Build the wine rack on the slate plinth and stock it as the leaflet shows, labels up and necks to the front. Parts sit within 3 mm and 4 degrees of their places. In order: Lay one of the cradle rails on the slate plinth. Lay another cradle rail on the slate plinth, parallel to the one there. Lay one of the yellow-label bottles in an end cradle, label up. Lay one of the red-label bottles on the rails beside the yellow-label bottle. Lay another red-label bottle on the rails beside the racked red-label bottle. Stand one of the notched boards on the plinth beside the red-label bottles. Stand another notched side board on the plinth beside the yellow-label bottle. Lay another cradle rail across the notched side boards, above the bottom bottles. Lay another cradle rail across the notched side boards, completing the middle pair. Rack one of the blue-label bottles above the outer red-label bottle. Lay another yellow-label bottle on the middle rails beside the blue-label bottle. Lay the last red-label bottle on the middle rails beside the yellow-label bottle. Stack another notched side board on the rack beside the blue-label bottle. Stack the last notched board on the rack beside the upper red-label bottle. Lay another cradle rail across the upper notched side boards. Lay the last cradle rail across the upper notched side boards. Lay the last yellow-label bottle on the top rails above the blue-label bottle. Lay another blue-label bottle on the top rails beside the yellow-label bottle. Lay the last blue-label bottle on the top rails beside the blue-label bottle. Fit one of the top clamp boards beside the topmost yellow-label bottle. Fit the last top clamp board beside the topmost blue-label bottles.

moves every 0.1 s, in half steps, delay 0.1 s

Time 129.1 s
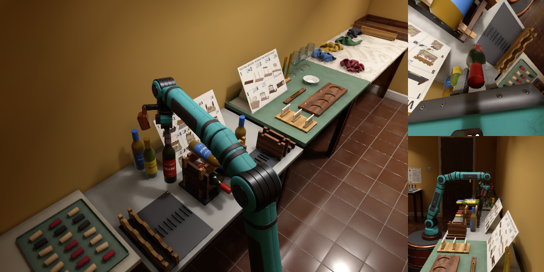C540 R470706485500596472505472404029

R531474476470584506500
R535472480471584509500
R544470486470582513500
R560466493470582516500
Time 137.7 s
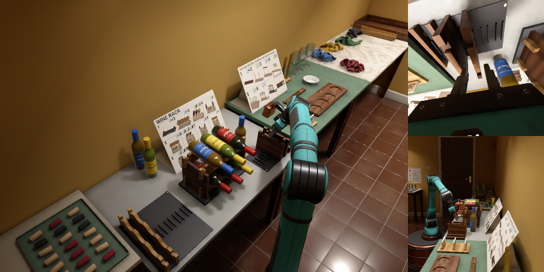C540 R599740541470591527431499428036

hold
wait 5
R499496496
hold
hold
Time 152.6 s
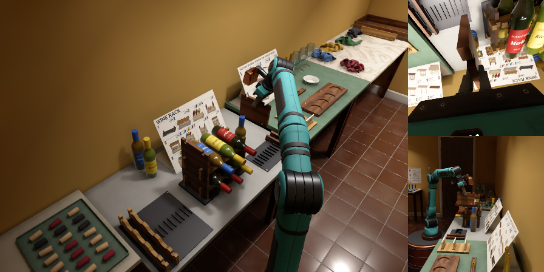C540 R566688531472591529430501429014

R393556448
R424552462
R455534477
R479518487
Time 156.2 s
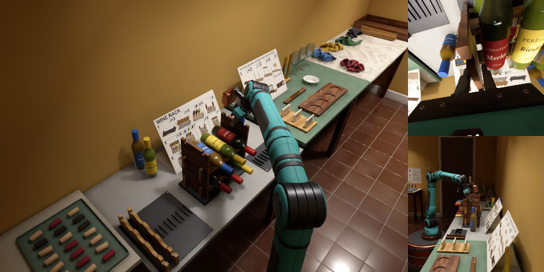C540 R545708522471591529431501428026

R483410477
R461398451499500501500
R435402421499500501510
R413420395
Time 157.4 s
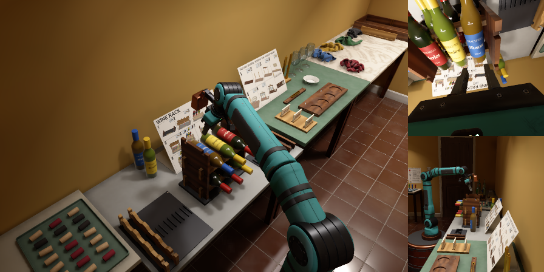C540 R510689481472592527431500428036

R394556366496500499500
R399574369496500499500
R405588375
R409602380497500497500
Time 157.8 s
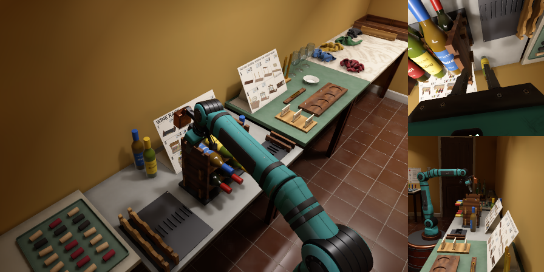C540 R495697461474593525431500428036

R413610384
R415616387
R418620390
R420622391
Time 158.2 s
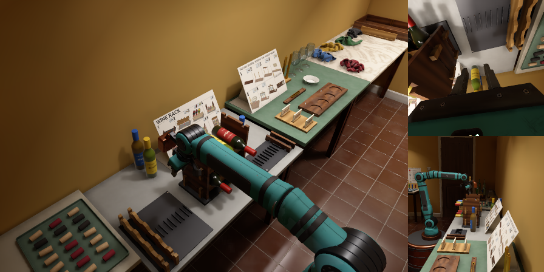C540 R481713444475594525430501428036

R421624393
R422626394
R424628396497498500500
R426626399
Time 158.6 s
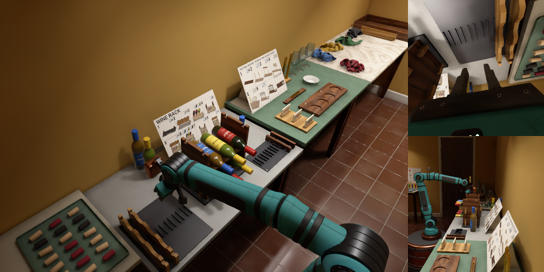C540 R470732429475594525430501428036

R428622403
R439606417
R453586434
R470558457
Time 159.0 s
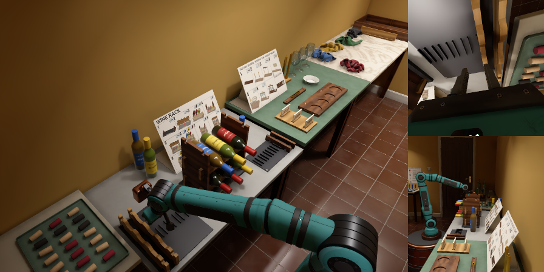C540 R459751414476594524431501428036

R485534476
hold
hold
hold
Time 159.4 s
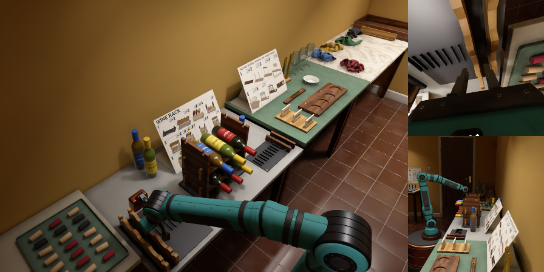C540 R456755411475594524431500428036

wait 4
R503498500
hold
hold
hold
R501520501500502500500
R501540501
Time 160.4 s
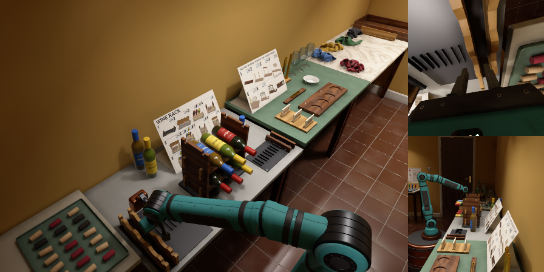C540 R457755411475594524431500428036

R501564501
R501574501
R501566499
R501550499500500500464
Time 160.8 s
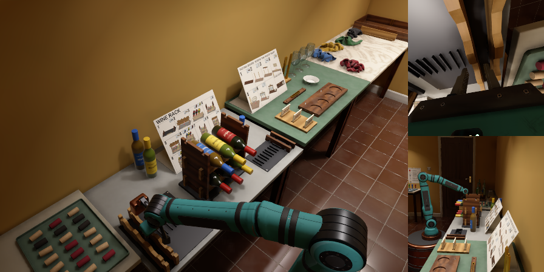C540 R456763412476594524430500428036

R501528499
hold
hold
R503502500
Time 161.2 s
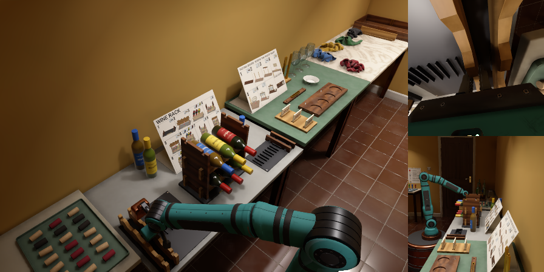C540 R456768412475594524430500428013

R503482500
R503456500
R503418500
R504386504501504501500
R512366527501514501500
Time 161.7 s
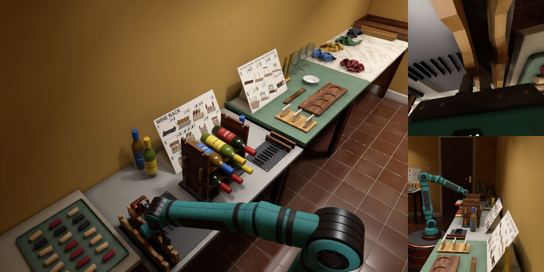C540 R457760412476594524430500428013

R521358553500528500500
R531352579501540499500
R537348595501550499500
R542344603501554498500
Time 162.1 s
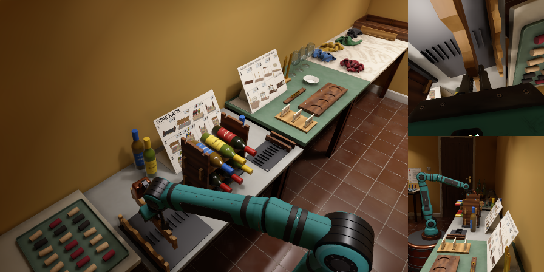C540 R459742419479594527422500438013

R545344608501558498500
R546344610503558499500
R546346609503558499500
R549348611503560499500
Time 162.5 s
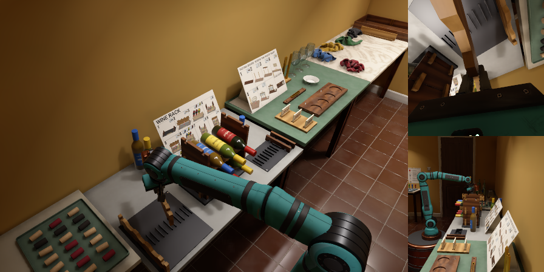C540 R465720435487594531407500463013

R551352614501560498500
R560362620501564498500
R569374628502566498500
R583396636502568498500
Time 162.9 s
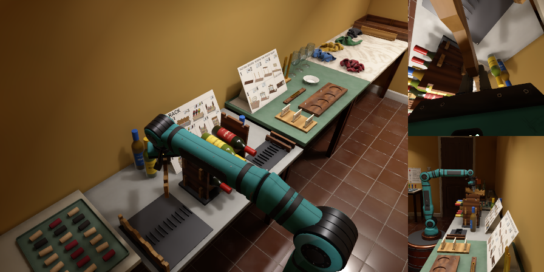C540 R473699451498594534400500493013

R594418645502568498500
R604444648502568498500
R611466652502568498500
R617488649502566500500
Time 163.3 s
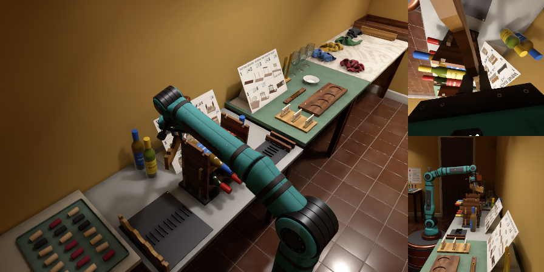C540 R486687472509594532404500527013

R620504648502564499500
R619520643502560499500
R611530631502554499500
R592534605502544499500
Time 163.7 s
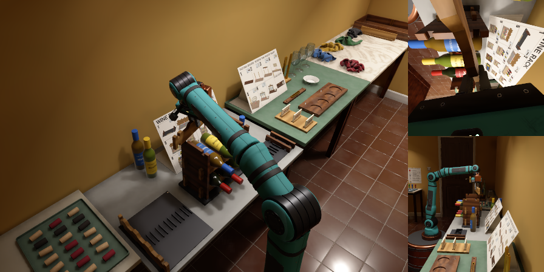C540 R502687494519594528417500556013

R568534577502532499500
R542524545
hold
hold
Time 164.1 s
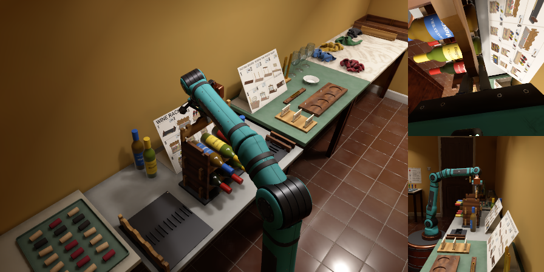C540 R513692506523594525428500569013

hold
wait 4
R499498496
hold
hold
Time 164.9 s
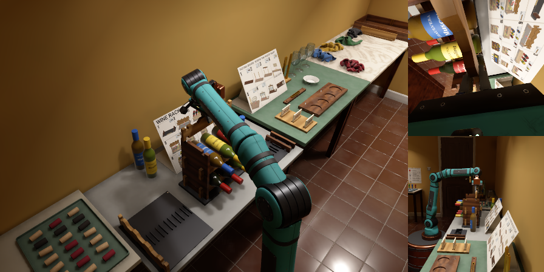C540 R513693507524594525428500569013

R499504499
R499512499
R499522499
R499528499
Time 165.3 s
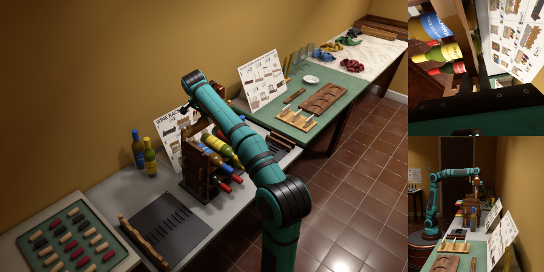C540 R513694507524594525428500569013

R499532499
R501534499
R501536499
R501534499
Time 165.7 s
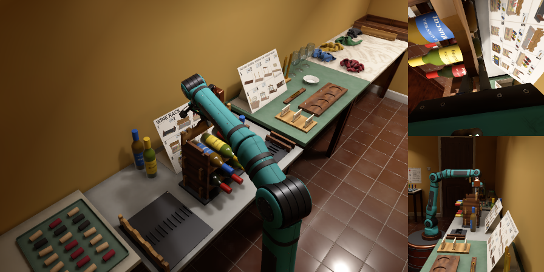C540 R513698507524594525428500569013

R500524497
hold
R500504497
hold
